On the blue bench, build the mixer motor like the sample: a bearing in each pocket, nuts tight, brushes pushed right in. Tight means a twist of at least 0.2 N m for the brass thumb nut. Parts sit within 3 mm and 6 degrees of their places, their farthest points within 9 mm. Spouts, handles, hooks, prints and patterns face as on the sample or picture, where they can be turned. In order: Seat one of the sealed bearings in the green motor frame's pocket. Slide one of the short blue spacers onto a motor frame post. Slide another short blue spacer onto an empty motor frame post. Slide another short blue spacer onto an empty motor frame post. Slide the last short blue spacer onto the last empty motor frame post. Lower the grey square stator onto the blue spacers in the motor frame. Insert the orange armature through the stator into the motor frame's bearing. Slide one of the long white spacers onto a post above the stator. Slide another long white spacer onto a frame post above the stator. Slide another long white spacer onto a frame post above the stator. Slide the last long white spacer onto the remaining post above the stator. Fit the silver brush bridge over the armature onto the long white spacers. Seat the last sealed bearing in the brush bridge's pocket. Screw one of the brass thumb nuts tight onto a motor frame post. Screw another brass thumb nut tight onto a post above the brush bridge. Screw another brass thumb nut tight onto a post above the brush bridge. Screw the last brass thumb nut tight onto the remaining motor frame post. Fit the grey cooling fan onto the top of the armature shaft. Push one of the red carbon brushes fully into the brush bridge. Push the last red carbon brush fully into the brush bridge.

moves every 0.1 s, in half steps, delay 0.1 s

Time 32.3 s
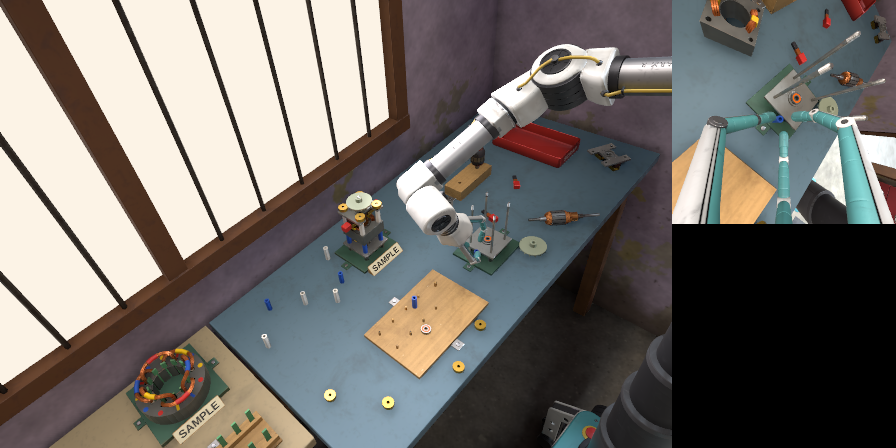C543 R552733464542582539585480451028t500479699i518510699m482510699e591624467

hold
hold
hold
hold
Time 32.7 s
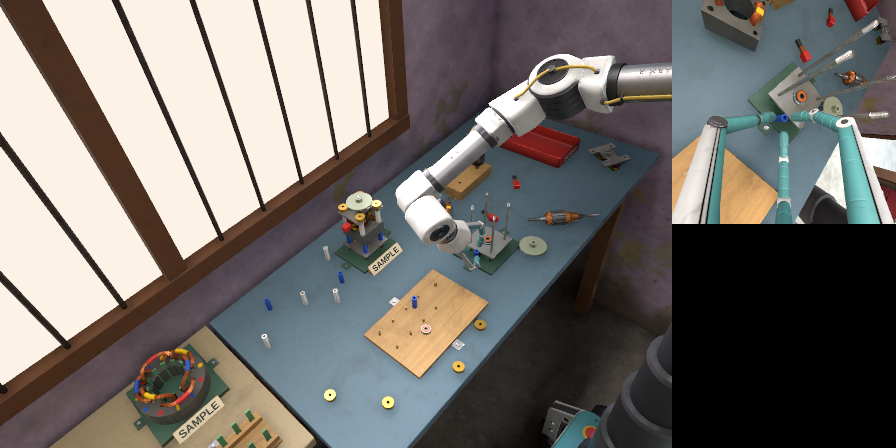C543 R551735464542581541585480452028t500479699i518510699m482510699e589627464

hold
hold
R503508503
R508518507
R512524510
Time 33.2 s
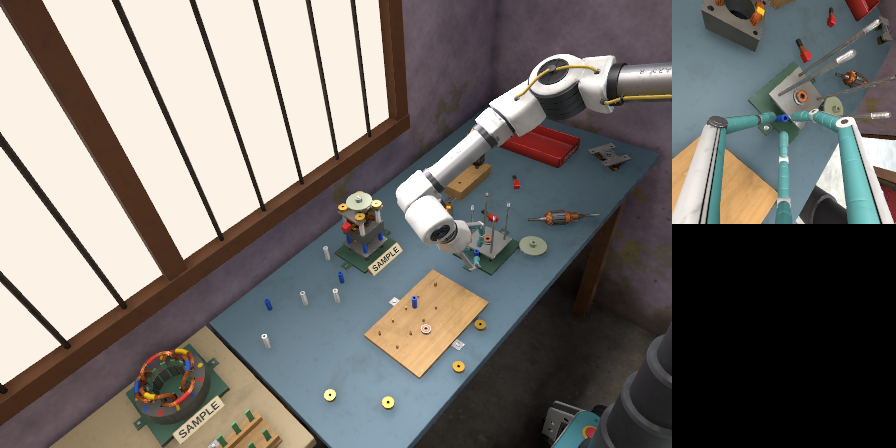C543 R552736464542581541585480452028t500479699i518510699m482510699e589627464

R510522509
R507514506502502501500
hold
hold
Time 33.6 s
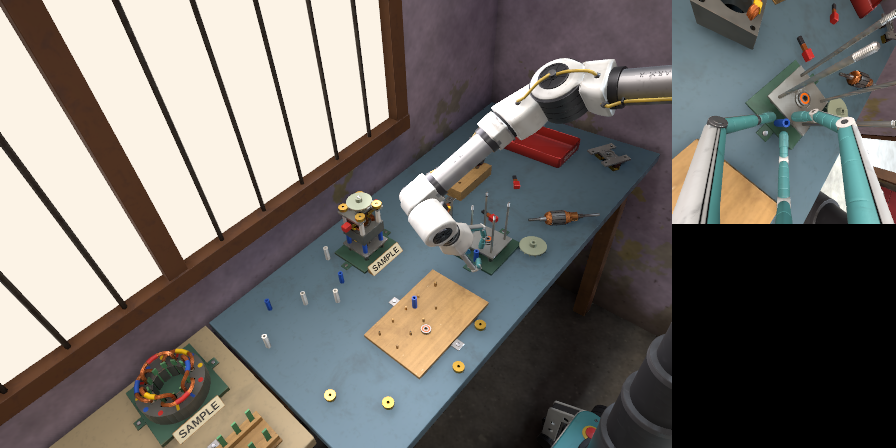C543 R553740466542581541585480451028t500479699i518510699m482510699e590629464

hold
Rt500502501i497499501m503499501
hold
Rt500502501
Rt500503500i497498500m503499500
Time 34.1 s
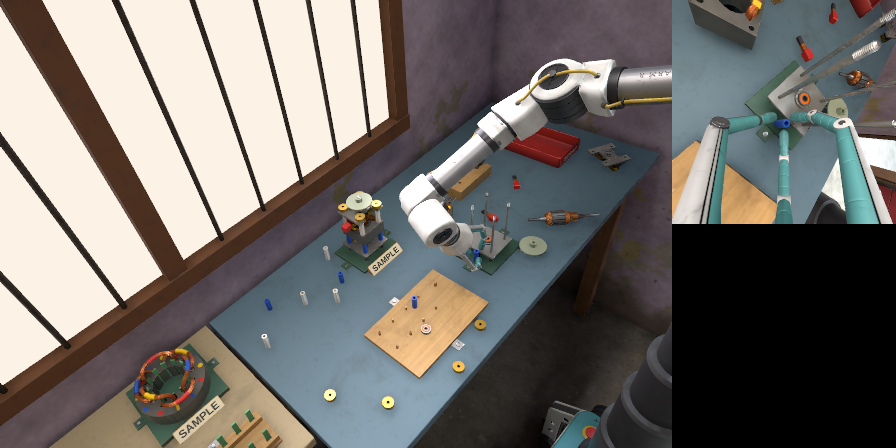C543 R553740466542581541585480451023t500481700i515509700m485509700e590629464

Rt500503500i497498500m503498500
Rt500504500i497498500m503498500
Rt500504500i497498500m503498500
Rt500504500i496498500m504498500
Rt500505499i496498499
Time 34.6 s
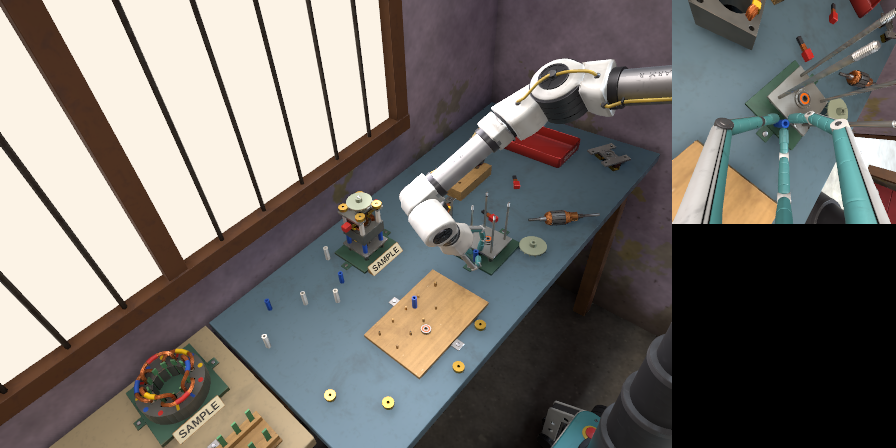C543 R553740466542581541585480451015t500486700i511506700m488507700e590629464

Rt500505499i496498499m504498499
Rt500506499i495497499m505497499
Rm505496498
Rt500507498i495496498m505495498
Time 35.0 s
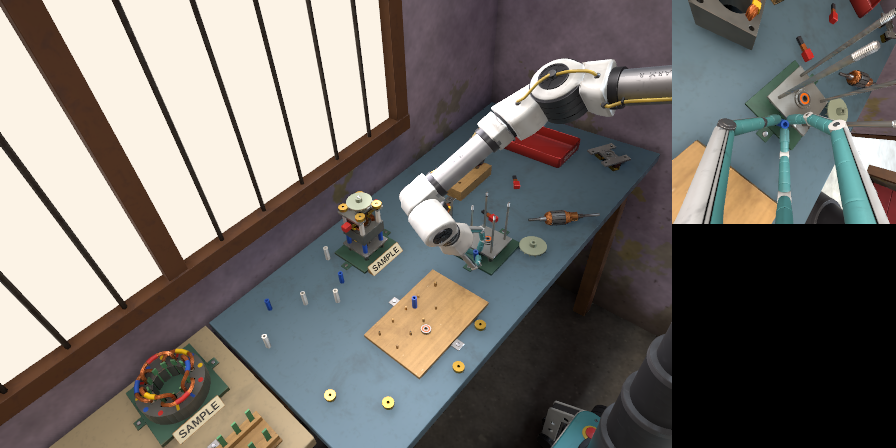C543 R553740466542581541585480451010t500489700i509506700m490507700e590629464

R499496496m504494498
R494486492i495495498
R489470486
R487444486
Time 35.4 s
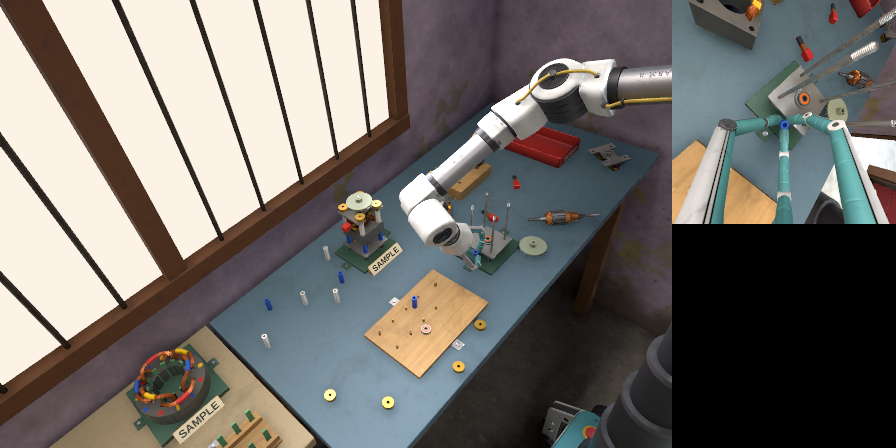C543 R553740466542581541585480451009t500489700i509505700m489506701e590629464

R491420487
R502392494495500503500
R513372500492500506500
R526360505488500511500
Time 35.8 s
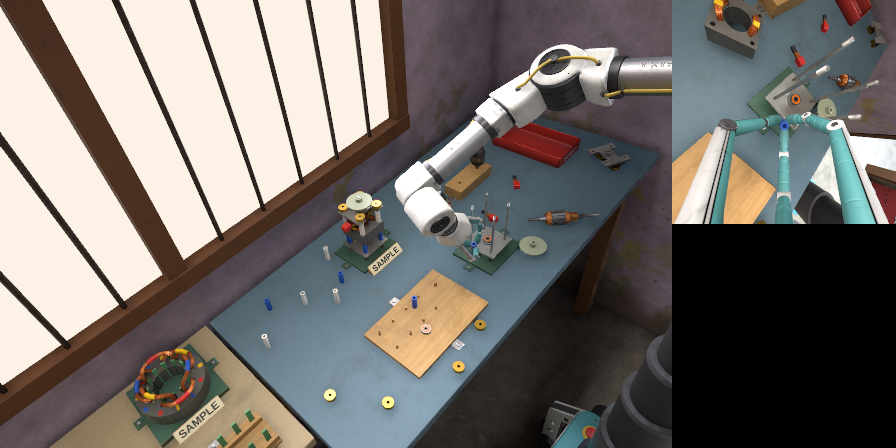C543 R551728464542581541585481451009t500490700i508504700m489506701e590621467

R534362504485500516500
R544380507480500519500
R548406506477500522500
R546442507477500520500
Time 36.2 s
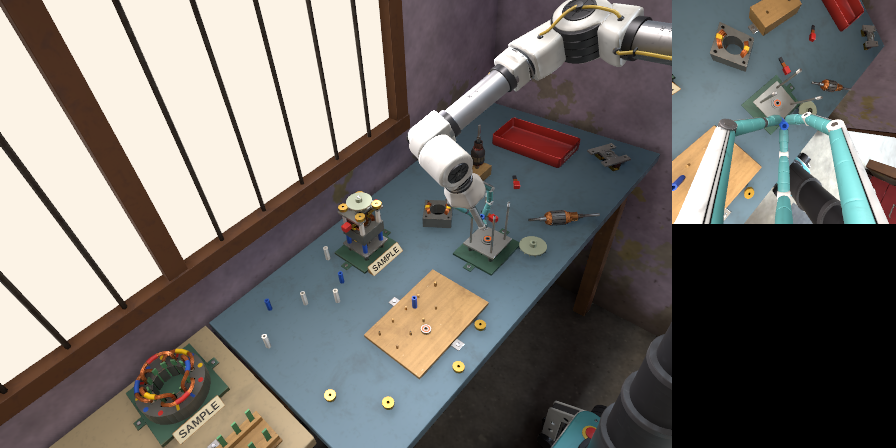C543 R556705464533588533587485453009t500490700i508504700m489506701e603605481

R538472505480502517500
R522490502488502511500
R509498498
hold
